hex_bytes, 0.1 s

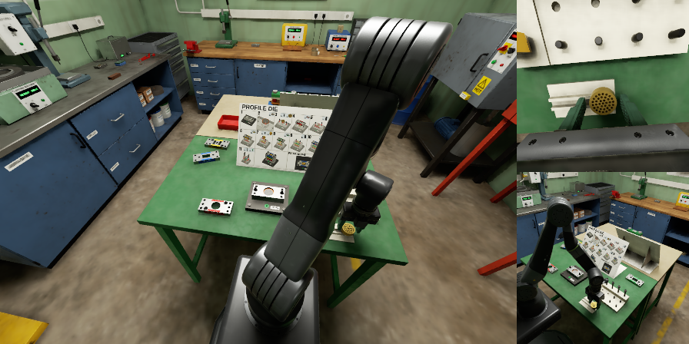R 327 642 363, 0 100 0, 99 0 -16, 56. Base. Camera 1538, 0 70 71, 100 0 0

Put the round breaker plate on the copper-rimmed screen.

7FC7FF7FD800800800CF3800800800
